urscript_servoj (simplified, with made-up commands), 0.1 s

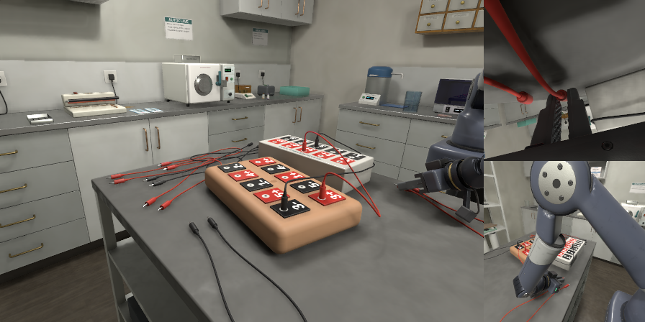R joints -16 61 93 -48 73 -22, 413 -65 873, -25 -81 -54, 95 -30 0, 10. Torso joints 549. Base. Camera 1168 161 1170, -61 -72 -34, -77 64 2
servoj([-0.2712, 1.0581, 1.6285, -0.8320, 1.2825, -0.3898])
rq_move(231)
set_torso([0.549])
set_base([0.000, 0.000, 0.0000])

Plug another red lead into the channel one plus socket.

servoj([-0.2420, 0.9174, 1.6902, -0.7902, 1.2415, -0.4345])
rq_move(254)
set_base([0.000, 0.000, -0.0001])
